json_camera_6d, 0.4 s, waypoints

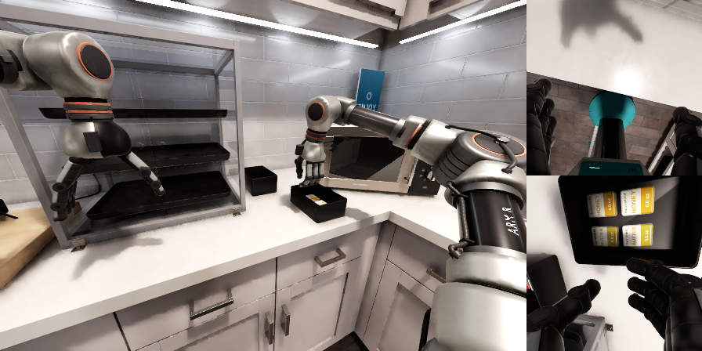R 144 11 623, -10 83 55, 37 54 -75, 29, tips 0 -24 145, 23 22 146, 0 22 146, -23 22 146. L -296 43 354, 0 94 33, 84 -18 52, 126, tips 0 76 145, 23 -74 147, 0 -74 147, -23 -74 147. Base. Camera 346, 0 -94 -33
{"right": {"position": [0.144, 0.011, 0.623], "rotation": [0.922, -0.129, 0.365, 0.374, 0.542, -0.753], "gripper": 0.029, "thumb": [0.000, -0.024, 0.145], "index": [0.023, 0.022, 0.146], "middle": [0.000, 0.022, 0.146], "ring": [-0.023, 0.022, 0.146]}, "left": {"position": [-0.296, 0.043, 0.354], "rotation": [-0.546, -0.276, 0.791, 0.838, -0.179, 0.516], "gripper": 0.126, "thumb": [0.000, 0.076, 0.145], "index": [0.023, -0.074, 0.147], "middle": [0.000, -0.074, 0.147], "ring": [-0.023, -0.074, 0.147]}, "base": [0.000, 0.000, 0.000]}

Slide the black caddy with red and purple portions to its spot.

{"right": {"position": [0.033, -0.021, 0.734], "rotation": [0.923, -0.128, 0.363, 0.370, 0.551, -0.748], "gripper": 0.030, "thumb": [0.000, -0.025, 0.145], "index": [0.023, 0.022, 0.146], "middle": [0.000, 0.022, 0.146], "ring": [-0.023, 0.022, 0.146]}, "left": {"position": [-0.296, 0.043, 0.354], "rotation": [-0.546, -0.275, 0.791, 0.838, -0.180, 0.516], "gripper": 0.126, "thumb": [0.000, 0.076, 0.145], "index": [0.023, -0.074, 0.147], "middle": [0.000, -0.074, 0.147], "ring": [-0.023, -0.074, 0.147]}, "base": [0.000, 0.000, 0.000]}
